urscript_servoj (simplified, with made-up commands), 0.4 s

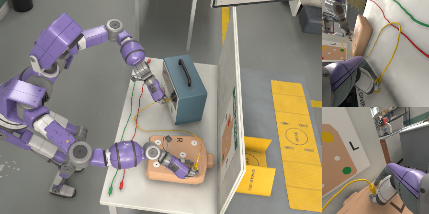R joints 108 35 -73 58 -147 39 -65, 821 -265 90, 64 46 -61, 58 -81 -1, 16, tips 15 25 124, 15 69 126, 6 43 74, -10 40 66. L joints 125 45 -100 101 58 -46 -14, 637 147 53, 52 35 -78, -36 92 17, 0, tips 16 -36 124, 16 -58 125, 6 -45 64, -10 -42 56. Torso joints 298. Base. Camera 705 -997 1353, -5 64 -77, 99 13 5
right: servoj([1.8786, 0.6142, -1.2738, 1.0052, -2.5617, 0.6813, -1.1398])
right: rq_move(212)
right: set_thumb([0.015, 0.025, 0.124])
right: set_index([0.015, 0.069, 0.126])
right: set_middle([0.006, 0.043, 0.074])
right: set_ring([-0.010, 0.040, 0.066])
left: servoj([2.1863, 0.7940, -1.7536, 1.7632, 1.0084, -0.8017, -0.2381])
left: rq_move(254)
left: set_thumb([0.016, -0.036, 0.124])
left: set_index([0.016, -0.058, 0.125])
left: set_middle([0.006, -0.045, 0.064])
left: set_ring([-0.010, -0.042, 0.056])
set_torso([0.298])
set_base([0.000, 0.000, 0.0000])

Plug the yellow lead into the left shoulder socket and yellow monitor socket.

right: servoj([1.8798, 0.6075, -1.2750, 0.9935, -2.5590, 0.6780, -1.1443])
right: set_index([0.015, 0.069, 0.125])
right: set_ring([-0.010, 0.041, 0.065])
left: servoj([2.1844, 0.7863, -1.7532, 1.7113, 1.0379, -0.7805, -0.2850])
left: rq_move(255)
left: set_thumb([0.020, -0.070, 0.107])
left: set_index([0.023, -0.027, 0.108])
left: set_middle([0.006, -0.045, 0.063])
set_base([0.000, 0.000, -0.0002])
